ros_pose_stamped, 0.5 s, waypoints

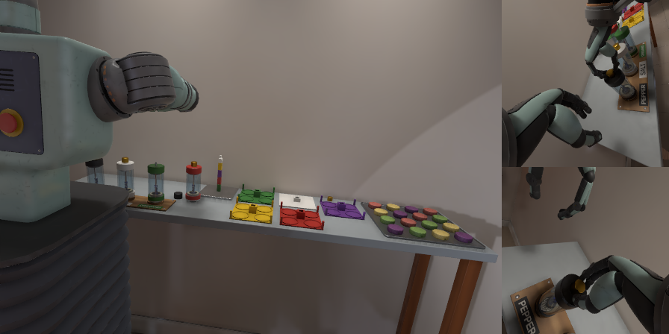R 379 117 1004, 0 0 -100, 93 37 0, 18, tips 12 24 104, 20 58 106, 5 51 103. L 369 262 1046, 0 0 -100, -77 64 0, 33, tips 13 -17 104, 20 -62 105, 6 -62 105. Base. Camera -521 -509 1244, 97 9 -24, 11 -99 8
right_pose: {position: {x: 0.3791, y: 0.1173, z: 1.0044}, orientation: {x: -0.563, y: -0.826, z: 0.001, w: 0.001}}
right_gripper: {position: 0.0184}
right_thumb: {thumb_x: 0.0118, thumb_y: 0.0238, thumb_z: 0.1035}
right_index: {index_x: 0.0201, index_y: 0.0582, index_z: 0.1058}
right_middle: {middle_x: 0.0055, middle_y: 0.0515, middle_z: 0.1034}
left_pose: {position: {x: 0.3691, y: 0.2622, z: 1.0464}, orientation: {x: 0.425, y: -0.905, z: 0.000, w: 0.002}}
left_gripper: {position: 0.0325}
left_thumb: {thumb_x: 0.0131, thumb_y: -0.0167, thumb_z: 0.1045}
left_index: {index_x: 0.0200, index_y: -0.0618, index_z: 0.1055}
left_middle: {middle_x: 0.0058, middle_y: -0.0619, middle_z: 0.1050}
base: {forward: 0.0000, left: 0.0000, turn_left: 0.000}

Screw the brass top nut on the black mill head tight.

right_pose: {position: {x: 0.3791, y: 0.1170, z: 1.0037}, orientation: {x: -0.563, y: -0.826, z: 0.001, w: 0.001}}
right_gripper: {position: 0.0261}
right_thumb: {thumb_x: 0.0128, thumb_y: 0.0198, thumb_z: 0.1045}
right_index: {index_x: 0.0201, index_y: 0.0592, index_z: 0.1058}
right_middle: {middle_x: 0.0055, middle_y: 0.0585, middle_z: 0.1054}
left_pose: {position: {x: 0.3685, y: 0.2624, z: 1.0464}, orientation: {x: 0.429, y: -0.903, z: -0.001, w: 0.002}}
left_gripper: {position: 0.0323}
left_thumb: {thumb_x: 0.0132, thumb_y: -0.0162, thumb_z: 0.1045}
left_index: {index_x: 0.0203, index_y: -0.0619, index_z: 0.1055}
left_middle: {middle_x: 0.0058, middle_y: -0.0625, middle_z: 0.1054}
base: {forward: 0.0000, left: 0.0002, turn_left: 0.000}
